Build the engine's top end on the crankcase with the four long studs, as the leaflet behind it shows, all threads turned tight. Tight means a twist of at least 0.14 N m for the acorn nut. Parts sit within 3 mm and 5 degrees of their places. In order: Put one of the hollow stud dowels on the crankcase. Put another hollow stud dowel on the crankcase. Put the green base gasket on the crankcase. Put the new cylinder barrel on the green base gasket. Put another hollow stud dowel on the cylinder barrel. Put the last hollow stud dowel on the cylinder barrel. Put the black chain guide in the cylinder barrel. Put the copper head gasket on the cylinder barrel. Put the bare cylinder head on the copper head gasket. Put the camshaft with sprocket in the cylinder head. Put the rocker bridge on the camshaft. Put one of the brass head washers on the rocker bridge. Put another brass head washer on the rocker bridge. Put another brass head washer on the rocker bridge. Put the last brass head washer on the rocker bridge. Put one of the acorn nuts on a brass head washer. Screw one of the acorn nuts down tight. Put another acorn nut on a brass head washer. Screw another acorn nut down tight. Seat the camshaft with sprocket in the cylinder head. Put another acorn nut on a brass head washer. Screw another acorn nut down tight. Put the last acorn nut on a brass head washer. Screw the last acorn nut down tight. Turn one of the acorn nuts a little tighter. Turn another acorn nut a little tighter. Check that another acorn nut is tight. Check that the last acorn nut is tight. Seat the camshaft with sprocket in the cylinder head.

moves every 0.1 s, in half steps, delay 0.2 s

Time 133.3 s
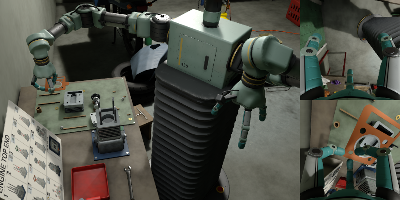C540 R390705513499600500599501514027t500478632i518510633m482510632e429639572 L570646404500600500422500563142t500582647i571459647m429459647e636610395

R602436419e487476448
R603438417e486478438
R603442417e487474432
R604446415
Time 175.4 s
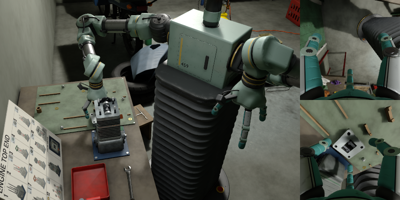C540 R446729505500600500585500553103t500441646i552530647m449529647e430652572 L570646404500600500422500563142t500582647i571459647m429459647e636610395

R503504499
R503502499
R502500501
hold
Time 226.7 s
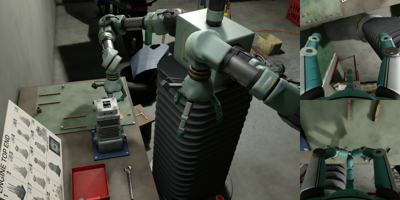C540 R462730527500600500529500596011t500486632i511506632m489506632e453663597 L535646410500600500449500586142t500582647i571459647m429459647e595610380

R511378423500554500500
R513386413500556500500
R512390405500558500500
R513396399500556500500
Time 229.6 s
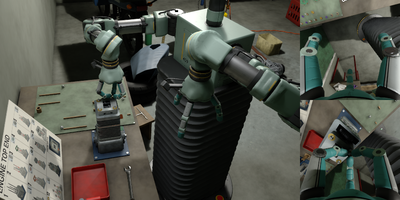C540 R467682476500600500591500541011t500486632i511506632m489506632e444641540 L536647410500600500449500586142t500582647i571459647m429459647e595610380

R503506507
R503508507498500500500
R501508504
R502510502
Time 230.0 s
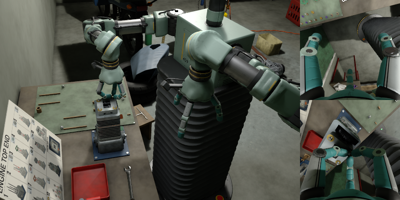C540 R467683477500600500591500541011t500486632i511506632m489506632e444641540 L536647410500600500449500586142t500582647i571459647m429459647e595610380

R502510502
R502512502
R499498504t500503499i495498497m503497498
R499490504
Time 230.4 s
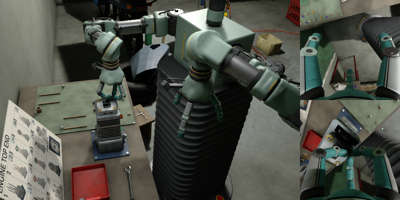C540 R468685477500600499591500541011t500486632i511506632m489506632e444643541 L536647410500600500449500586142t500582647i571459647m429459647e595610380

hold
hold
hold
hold
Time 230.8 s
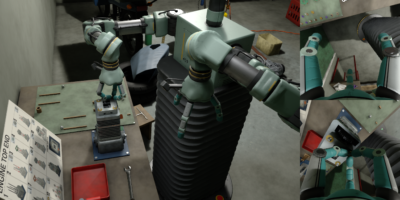C540 R467684477500600500591500541011t500486632i511507632m488506632e444643541 L536647410500600500449500586142t500582647i571459647m429459647e595610380

R502492502
R502488502
hold
hold
hold
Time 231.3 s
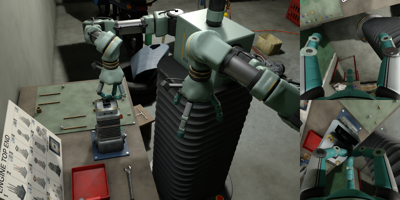C540 R467683477500600500591500541011t500486632i511507632m488506632e444642541 L536647410500600500449500586142t500582647i571459647m429459647e595610380

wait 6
R501500504
R502502502
R502506502
R502510502
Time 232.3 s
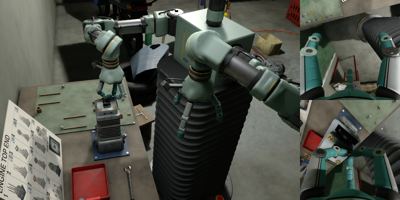C540 R468683477500600500591500541011t500486632i511507632m488506632e444642541 L536647410500600500449500586142t500582647i571459647m429459647e595610380

R501512504
R501510504i496497497m505498497
R501506504
hold
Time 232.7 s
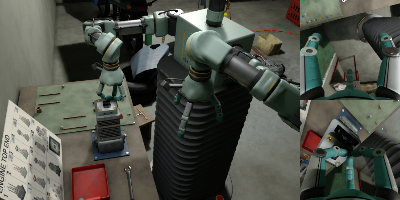C540 R468685477500600500591500541011t500486632i511507632m488506632e444643541 L536647410500600500449500586142t500582647i571459647m429459647e595610380

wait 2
Rt500501499i498498499m502499499
R502494502t500501500i499500500m501500500
R499480504t500498500i501501500m499501500
R494466509500498500500t500497500i503502500m497502500
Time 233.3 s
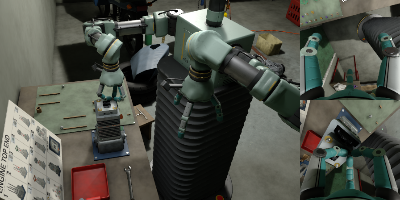C540 R468686477500600500591500541011t500486632i511506632m489506632e444644541 L536647410500600500448500586142t500582647i571459647m429459647e595610380

R469462535500484500500t500495500i504502500m496502500
R446472569500466500500t500495500i506503500m494503500
R444506601500442500500
R463544619500424500500m497502500
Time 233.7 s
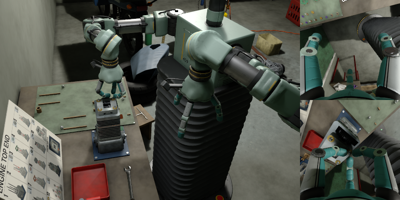C540 R466682478500600500590500544016t500483633i513508632m487507633e443640543 L536647410500600500449500586142t500582647i571459647m429459647e595610380

R493584613500408500500
R518608597500398500500e508556597
R535626574500394500500
R540634556500396500500
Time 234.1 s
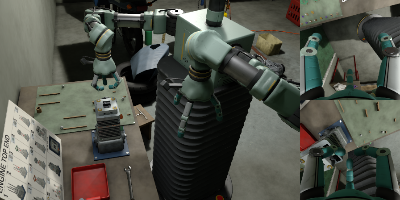C540 R458688498500600500563500577025t500479632i517510632m482510633e442640565 L535646410500600500449500586142t500582647i571459647m429459647e595610380

R535638539500404500500
R529636528500414500500
R521622518500434500500
R512602512500456500500
